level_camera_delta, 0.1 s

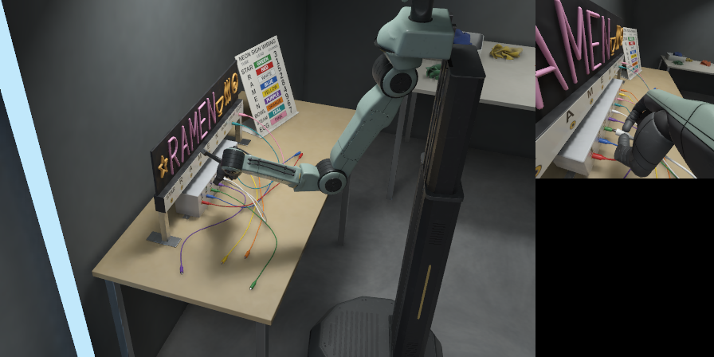R -172 1284 1766, -42 89 19, 42 1 91, 0, tips 23 42 129, 25 66 131, 8 54 76, -14 51 68. Base. Camera 2305, 0 59 81, 100 0 0

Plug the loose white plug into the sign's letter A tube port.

R470500511503496498500t501507496i501494497m500500500r500500500 B500500500
